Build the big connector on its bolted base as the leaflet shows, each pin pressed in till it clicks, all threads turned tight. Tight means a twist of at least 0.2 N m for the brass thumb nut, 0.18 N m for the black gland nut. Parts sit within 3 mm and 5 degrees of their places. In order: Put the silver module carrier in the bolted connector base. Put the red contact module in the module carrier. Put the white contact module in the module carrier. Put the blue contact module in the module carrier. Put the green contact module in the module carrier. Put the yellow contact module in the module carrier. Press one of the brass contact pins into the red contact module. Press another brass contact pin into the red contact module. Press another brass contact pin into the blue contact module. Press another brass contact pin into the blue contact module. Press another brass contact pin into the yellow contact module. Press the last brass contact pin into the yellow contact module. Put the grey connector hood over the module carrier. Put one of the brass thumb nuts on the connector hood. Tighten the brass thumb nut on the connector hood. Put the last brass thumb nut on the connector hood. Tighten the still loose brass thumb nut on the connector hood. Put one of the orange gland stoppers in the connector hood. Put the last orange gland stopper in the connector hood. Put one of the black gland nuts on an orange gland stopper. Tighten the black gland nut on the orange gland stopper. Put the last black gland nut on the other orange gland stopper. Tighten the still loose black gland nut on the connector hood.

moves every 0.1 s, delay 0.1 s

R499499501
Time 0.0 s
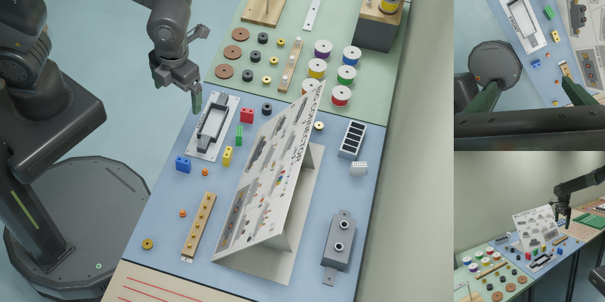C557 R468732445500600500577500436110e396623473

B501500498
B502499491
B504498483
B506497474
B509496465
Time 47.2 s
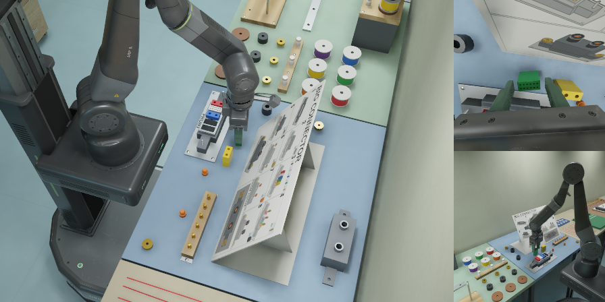C557 R505785459500600500493500400052e455649464

R500500500500500500460
hold
R499499500500500500463
hold
hold
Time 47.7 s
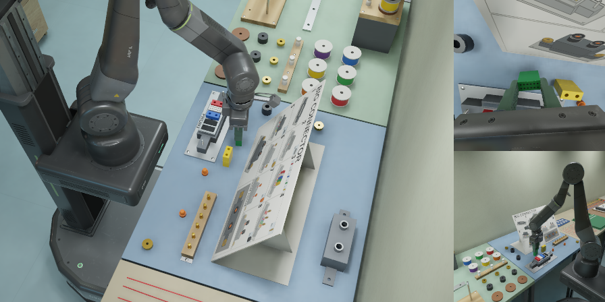C557 R505785459500600500493500400036e455649464

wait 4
R496486501501491499500
R491472503501481500500
R484464506500470500500
R478465508499461500500
R473472510500457500500
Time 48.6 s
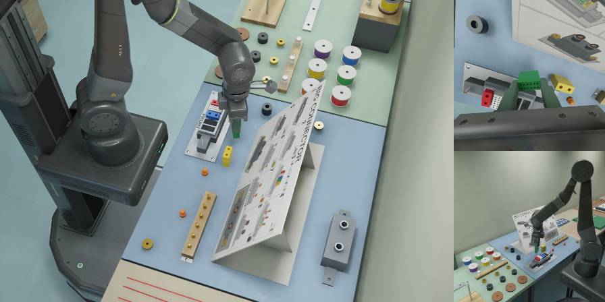C557 R500774461500600500527500404036e437644460

R471480510500457501500
R474489510500456501500
R478498509500457500500
R484506506500464500500
R490511503500473500500
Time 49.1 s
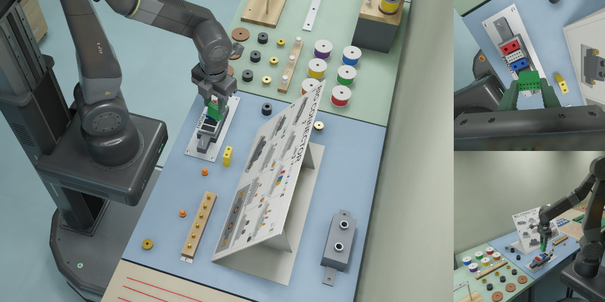C557 R487767466500600500588500452036e423643457

R496515502500485500500
R499515501
R500509500
R500502499500500500500
hold
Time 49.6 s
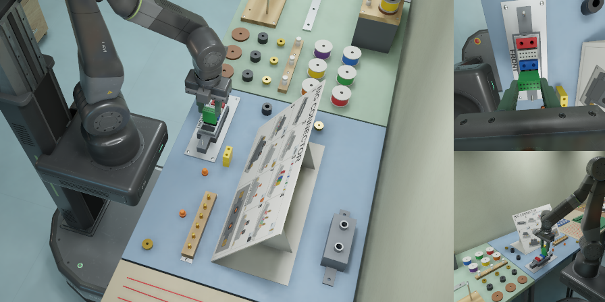C557 R485773467500600499595500469036e427643459

hold
R500500500
hold
hold
R501500500
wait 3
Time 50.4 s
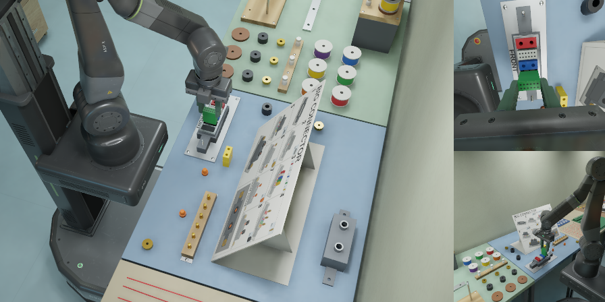C557 R485773467500600499595500470036e427643459

R500501500
R500503500
R500505500
R500506500
R500506499
R500505499
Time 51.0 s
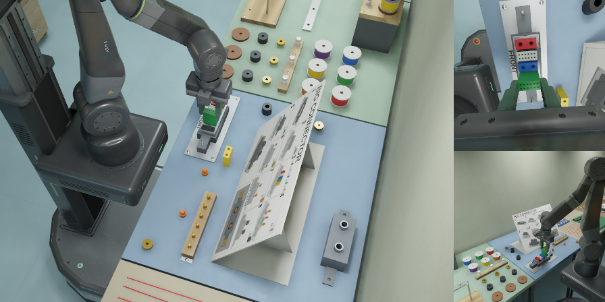C557 R486776467500600499595500470036e430643460

R500505500
R499505500
R499506500
R500506500
R500505500
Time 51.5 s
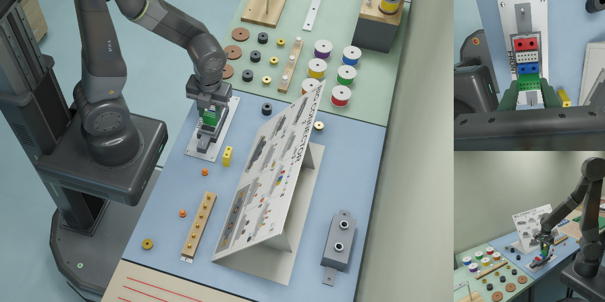C557 R485779467500600499595500470036e434644462

R500505499
R500505499
R500506500
R500506500
R500505500
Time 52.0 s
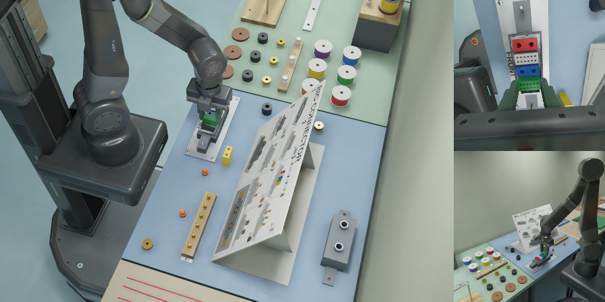C557 R486782467500600499595500470036e437645464

R499505499
R499505499
R500504500
R500502500500500500510
hold
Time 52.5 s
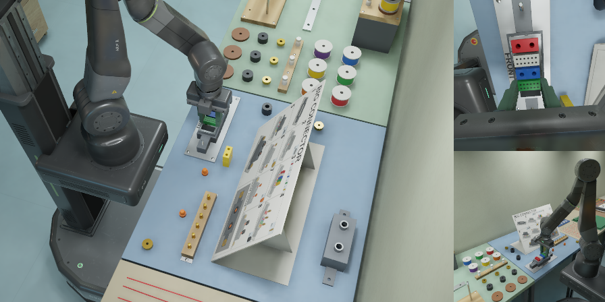C557 R485784467500600499595500470036e440645465

hold
hold
hold
hold
hold
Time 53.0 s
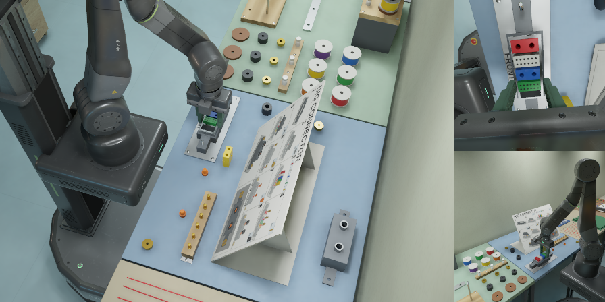C557 R485784467500600499595500470046e440645465

hold
R501487498500505500500
R502476496500511500500
R504474489501524500500
R508479483501536500506
R511484476500542500500
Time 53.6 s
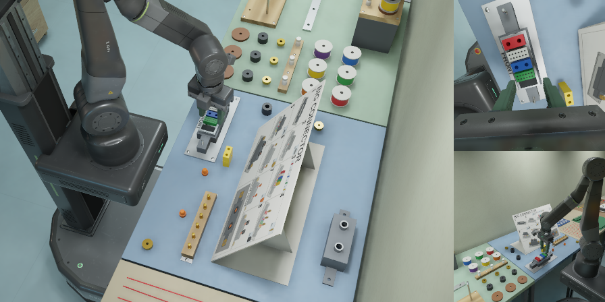C557 R488775463500600500580500440046e431643459

R513489471500543500500
R515495468500543500500
R515500468500543500500
R513506471499543501500
R511511476499542500500
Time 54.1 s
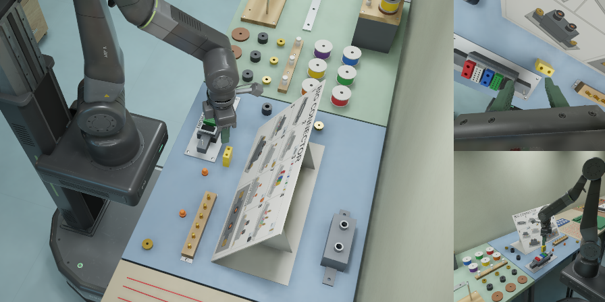C557 R495773447500600501511501401052e436644457

R508515484499535500500
R504515490500525500500
R502510496500514500500
R500503499
hold
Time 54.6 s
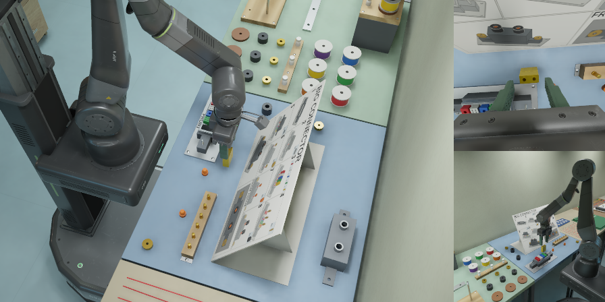C557 R498779442499600500471500404052e444646456

hold
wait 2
R499507500
R499514500
R499516501
R500514501
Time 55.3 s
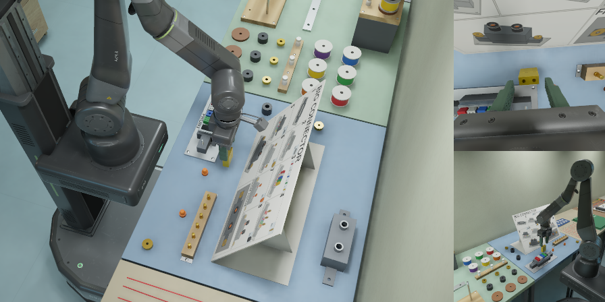C557 R498782442500600500472500404052e449647456

R499509500
hold
hold
R500499500500500499460
R500500500500500499460
